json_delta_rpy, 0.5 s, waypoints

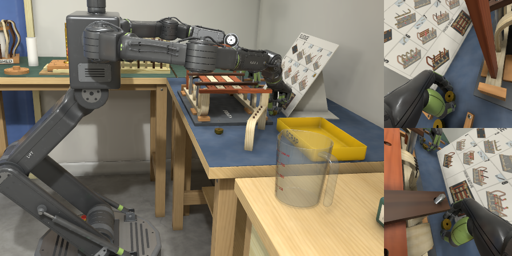R 651 -143 855, 1 -2 -100, 70 71 -1, 24, tips 15 27 124, 24 66 125, 6 66 125, -10 43 55, -22 42 51. L 665 218 857, 0 0 -100, -76 65 0, 24, tips 15 -27 124, 24 -65 126, 6 -66 126, -10 -43 56, -22 -41 51. Base. Camera 108 -1483 1264, 17 93 -33, 99 -17 4

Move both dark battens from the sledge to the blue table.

{"right": {"position": {"x": -0.5, "y": 0.1, "z": 48.0}, "rotation": {"roll": 0.0, "pitch": 0.0, "yaw": -0.6}, "grip": 0.37, "thumb": {"thumb_x": 0.0, "thumb_y": -6.0, "thumb_z": 0.0}, "index": {"index_x": -0.5, "index_y": 6.6, "index_z": 0.0}, "middle": {"middle_x": 0.0, "middle_y": 7.2, "middle_z": 0.0}, "ring": {"ring_x": 0.1, "ring_y": -2.4, "ring_z": 6.5}, "little": {"little_x": 0.2, "little_y": -1.9, "little_z": 5.6}}, "left": {"position": {"x": 0.0, "y": -0.4, "z": 29.4}, "rotation": {"roll": 0.0, "pitch": 0.1, "yaw": -0.5}, "grip": 0.38, "thumb": {"thumb_x": 0.0, "thumb_y": 6.6, "thumb_z": 0.1}, "index": {"index_x": 0.0, "index_y": -7.2, "index_z": -0.4}, "middle": {"middle_x": 0.0, "middle_y": -7.0, "middle_z": 0.0}, "ring": {"ring_x": 0.1, "ring_y": 2.5, "ring_z": 6.1}, "little": {"little_x": 0.9, "little_y": 2.3, "little_z": 5.2}}, "base": {"forward": -0.1, "left": -0.1, "turn_left": 0.0}}
